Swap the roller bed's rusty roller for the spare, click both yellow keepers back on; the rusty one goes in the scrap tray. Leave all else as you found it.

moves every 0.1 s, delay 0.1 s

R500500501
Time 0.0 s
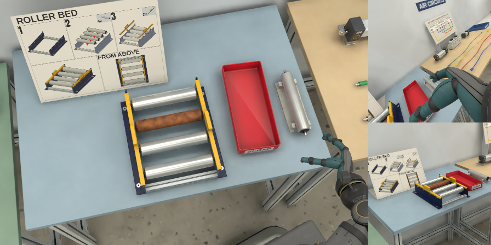C567 R583749337429543556568521570081t513490603i518589604m503590605e545743237

R501500502
R502498505
R503495511500501501500
R505492518499502502500e512483505
R507489527499503504500e519475508
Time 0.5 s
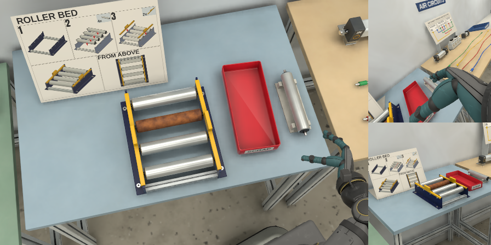C567 R583748340429543556568522569081t513490603i518589604m503590605e546740238

R508486535500503505500e527468511
R509484545500503506500e533463517
R506487553500502506500e539461523
R495505556494495497500e546461527
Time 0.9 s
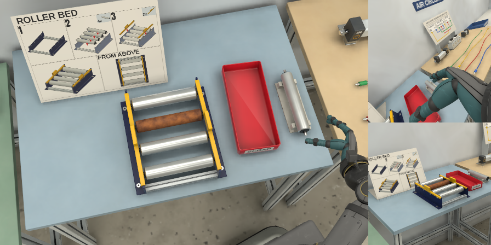C567 R586744351428539558569526568081t513490603i518589604m503590605e556730243

R477529554488485485500e552462531
R459548550485475474500e555465537
R444557545487467469500e554470544
R432558540491461467500e550477552
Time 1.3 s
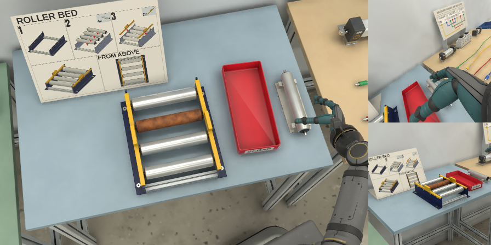C567 R574757368430563532556522580081t513490603i518589604m503590605e572718253

R423556535496458469500e544484558
R417552529500456472500
R414547522504457476500
R414541515507459481500
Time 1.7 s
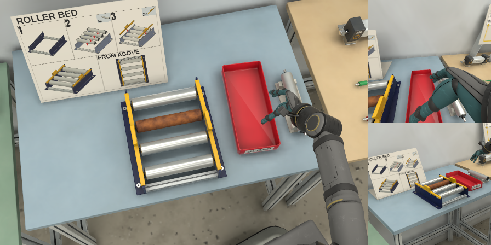C567 R551774376444583502520512597081t513490603i518589604m503590605e584714271

R418535508508463486500
R426528503509467490500
R437522500508473493500
R452516498507480496500
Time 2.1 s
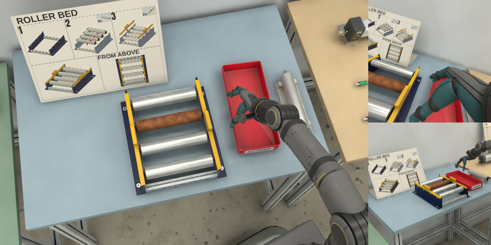C567 R531782377454589492490504599081t513490603i518589604m503590605e588716287

R468510497504487498500
R483505498503493499500
hold
hold
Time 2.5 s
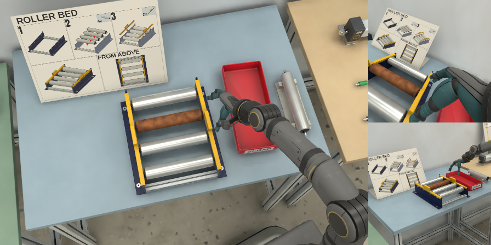C567 R523785376457590491479500598081t513490603i518589604m503590605e588718291

hold
R500500501
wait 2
Ri499500500m500493500
Ri497500500m500474495
Ri496500500m501455478
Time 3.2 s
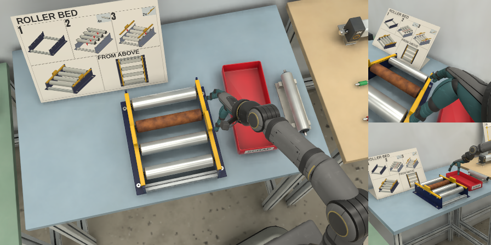C567 R523785376457590491479500598081t513490603i517589604m503586605e588718291

Ri496500500m502455461
Rm501472463
Rm500490477
Rm501498494
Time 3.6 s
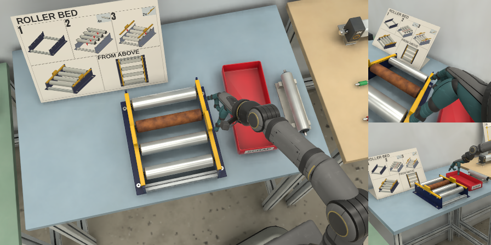C567 R523785376457590491479500598061t513490603i513588604m505537568e588718291

Rm500499497
Rt500503501i500496501
R500502500t500505501i500495501m500500498
R499506500t500504501i500495501
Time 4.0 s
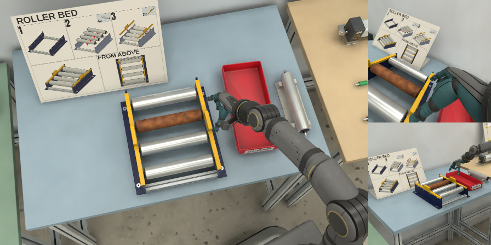C567 R523785376457590491479500598055t513492604i513583606m505536563e588718291

R498511500t500505501
R498516499t500505501i499500500m500500499
R497519499t500516502i500491501m500500498
R497521499t500502500i500503499m500500499
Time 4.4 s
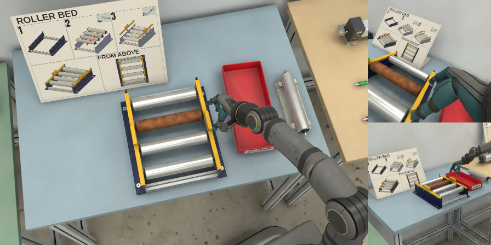C567 R522790376457590491479500598041t513502606i513575607m505536561e588718293

R496521499499500500500t500511501i500493501m500500499
R497521499t500493499i500508498m500500501
R497517500t500503500i500498500
R498513500t500511500i500489500m500500498
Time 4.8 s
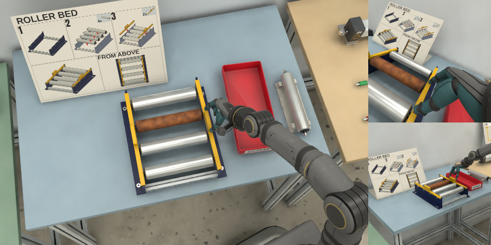C567 R521796375457590490479501598042t513502606i513577607m505536562e587720296

Rt501516500i501485501
Rt500492498i500507498m500500501
Rt500490498i500510498
Rt499489498i499511497
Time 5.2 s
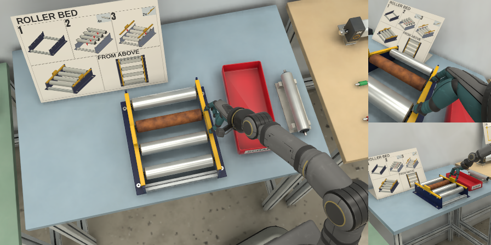C567 R521797376457590490479501598044t513501605i513578606m505536562e587720297

Rt500494499i500505499
Rt500499500i500501500
Rt500506501i500495501
Rt500507501i500493501
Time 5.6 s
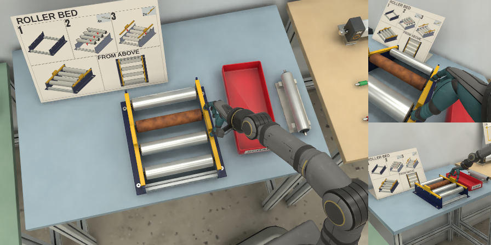C567 R521797375457590490479501598049t513498604i513581605m505536563e587720297

hold
Rt500504500i500496500
Rt500503500i500497500
Rt500503500i500497500
Rt500503500i500497500
Rt500503500i500497500
Rt499500500i500502500
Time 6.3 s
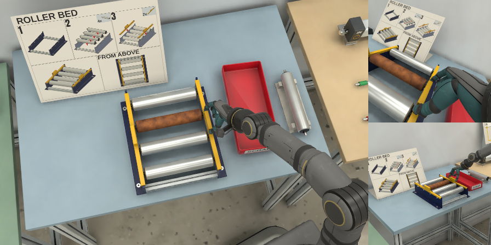C567 R521797376457590490479501598036t513506605i513573606m505537560e587720297

Rt500509500i500491500m500500499
Rt501519499i501480499m500500497
Rt501528496i502472496
R500499500m500500497
R500496500t501528495i502473495m500500497
R500492500
R501485501m500500497
R502480502
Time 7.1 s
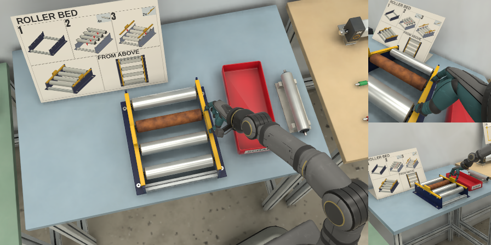C567 R520796376457590490479501598036t512507605i512573605m505537557e587720296

R506486507
R509500515t503527496m500500498
R515519526
R520535534
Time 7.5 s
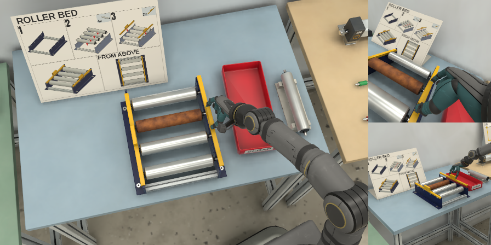C567 R523794379457590490479501598036t513506605i512573605m505537555e588720298

R522545536m500501498
R520546533
R515540524
R509533515
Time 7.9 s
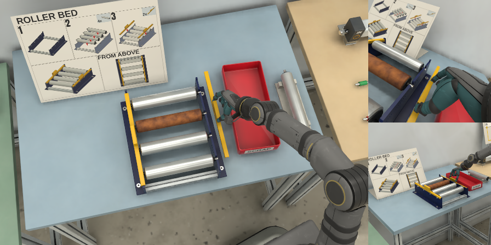C567 R529807389457590490479501598036t513506605i512572605m505538553e592728310

R505523507
R503516503t500527496
hold
hold
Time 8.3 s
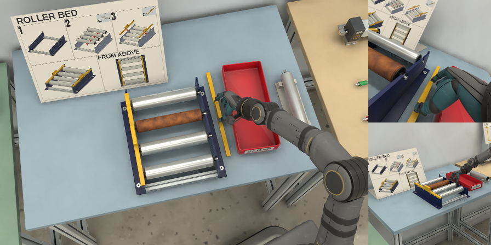C567 R530813391457590490479501598036t513506605i512572605m505538553e593731314

R500501500
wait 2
R500500500t500520498i502481498
Rt500506500i501494500
Rt500499500i500501500
Rt500499500i500501500
Rt500498500i500502500
Rt500498500i500502500
Rt500493500i500506500m500500502
R500498500t500493500i500507500m500499505
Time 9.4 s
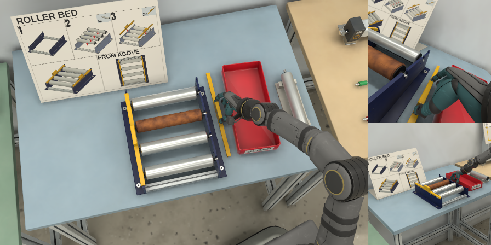C567 R530814391457590490479501598043t513502605i512577605m505538553e593731314

R502492501t500495500i500505500m500498506
R503483501i501501500m500499506
R504469501m500500505
R501457500500500501500
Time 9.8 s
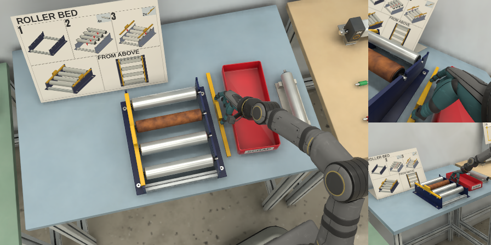C567 R531810391457590490479501598049t513497605i512581605m505536560e593729312

R491452496
R477456490
R460468483500500501500
R447479477
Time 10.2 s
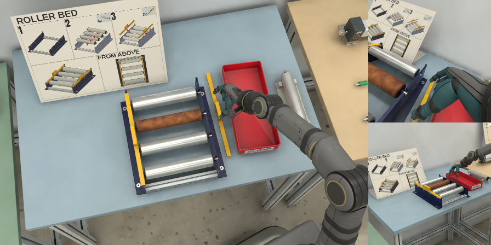C567 R526796389457590490479500598050t513497605i513581605m505536562e589725305

R438488474500500502500
R433492472
R432494471
R431494470500500502500
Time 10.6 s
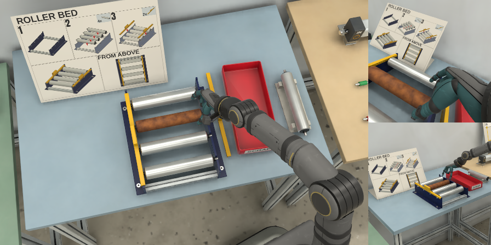C567 R506793381455589490479500598050t513497605i513581605m505536562e579723302

R431494470
R431495470500500502500
R432495471
R434496472
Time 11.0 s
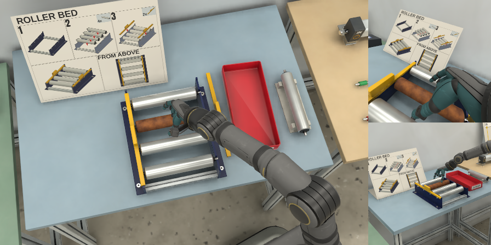C567 R485792372454588490479500598050t513497605i513581605m505536562e567725299

R442499475500500501500
R453504480
R467510486
R479515492
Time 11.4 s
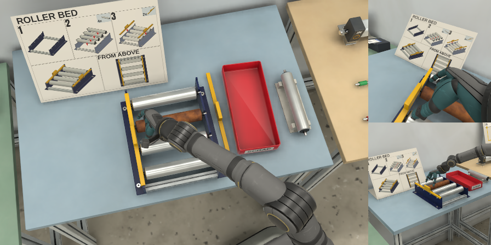C567 R469792365453588490479500598050t513497605i513581605m505536562e556729297

R489515496
R495513499500500501500
hold
R499504500
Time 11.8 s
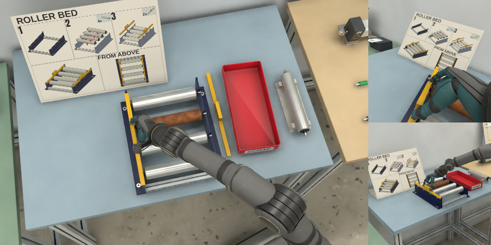C567 R466797364453588490479500598050t513497605i513581605m505536562e554731297

hold
hold
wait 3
R502499501
hold
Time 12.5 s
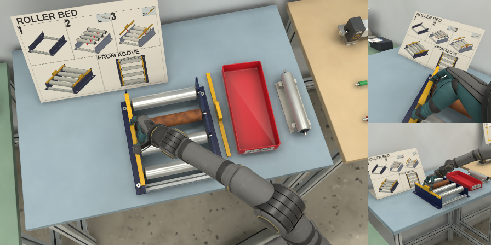C567 R465797364453588490479500598050t513497605i513581605m505536562e553731297

hold
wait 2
Rt500504500i500495500
hold
Rt500504500i500495500
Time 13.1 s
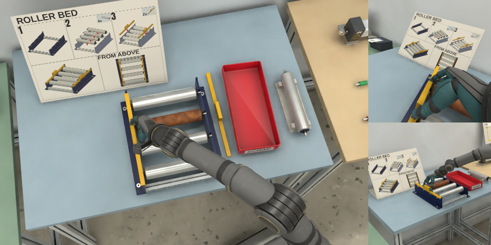C567 R466797364453588490479500598045t513500605i513577605m505536562e554731297

Rt500504500i500495500
Ri500495500
Rt500504500i500495500
Ri499500500
Rt500499500i500499500
Rt501508500i501489500m500500499
Rt501519499i502478498m500500497
Rt502528497i503471495
Ri502472495m500500497
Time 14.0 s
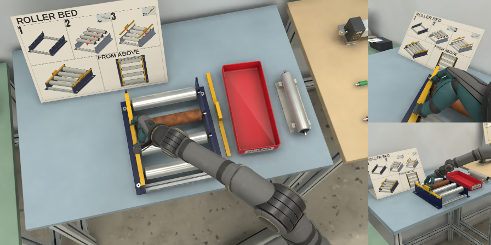C567 R466797364453588490479500598036t513505605i513571605m505537559e554731297

R501497500t501528496i502471494m500500497
R501494500
R501488500m500500497
R500480500t502528496
R495480499
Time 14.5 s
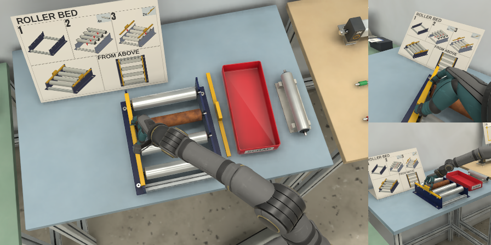C567 R466795364453588490479500598036t512505605i512571605m505537556e554731297

R486491498m500500498
R473509496
R459526494
R452539492m500501499
